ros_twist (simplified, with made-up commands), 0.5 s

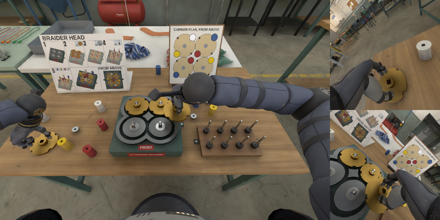R 465 -48 158, 0 0 -100, 99 14 0, 24, tips 15 27 124, 24 67 125, 5 66 125, -10 43 55, -22 42 51. L 385 533 40, 0 0 -100, 38 -93 0, 54, tips 15 -12 124, 24 -81 126, 6 -81 125, -10 -40 66, -21 -39 60. Base. Head 0 52. Camera 127 0 570, 62 0 -79, 0 -100 0

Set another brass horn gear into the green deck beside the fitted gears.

right_twist: {linear: {x: -0.068, y: 0.118, z: -0.035}, angular: {x: 0.00, y: 0.00, z: -0.08}}
right_gripper: {position: 0.010}
right_thumb: {thumb_x: 0.000, thumb_y: 0.000, thumb_z: 0.000}
right_index: {index_x: 0.000, index_y: 0.000, index_z: 0.000}
right_middle: {middle_x: 0.000, middle_y: 0.000, middle_z: 0.000}
right_ring: {ring_x: 0.000, ring_y: 0.000, ring_z: 0.000}
right_little: {little_x: 0.000, little_y: 0.000, little_z: 0.000}
left_twist: {linear: {x: 0.000, y: 0.000, z: -0.001}, angular: {x: 0.00, y: 0.00, z: 0.00}}
left_gripper: {position: 0.054}
left_thumb: {thumb_x: 0.000, thumb_y: 0.000, thumb_z: 0.000}
left_index: {index_x: 0.000, index_y: 0.000, index_z: 0.000}
left_middle: {middle_x: 0.000, middle_y: 0.000, middle_z: 0.000}
left_ring: {ring_x: 0.000, ring_y: 0.000, ring_z: 0.000}
left_little: {little_x: 0.000, little_y: 0.000, little_z: 0.000}
cmd_vel: {linear: {x: 0.000, y: 0.000}, angular: {z: 0.000}}
head: {pan: 0.00, tilt: 0.00}
